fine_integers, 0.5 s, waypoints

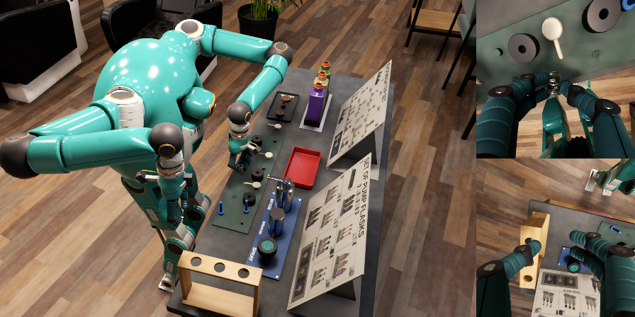R 269 -434 1092, 0 0 -100, -26 97 0, 36, tips 0 -27 145, 12 26 147, -12 26 147. L 299 -26 882, 1 2 -100, -37 -93 -3, 10, tips 0 13 146, 12 -15 147, -12 -14 147. Base. Camera 605 -985 1866, -23 69 -69, 95 31 0
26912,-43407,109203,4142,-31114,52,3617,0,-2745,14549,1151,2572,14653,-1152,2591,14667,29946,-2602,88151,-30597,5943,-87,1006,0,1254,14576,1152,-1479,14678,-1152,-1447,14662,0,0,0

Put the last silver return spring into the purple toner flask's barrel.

26876,-43314,109131,4142,-31109,59,3587,0,-2733,14546,1151,2583,14647,-1151,2517,14665,34099,7184,93151,-30566,6003,-32,0,0,711,14366,1151,-888,14485,-1152,-1121,14565,-11,-12,1
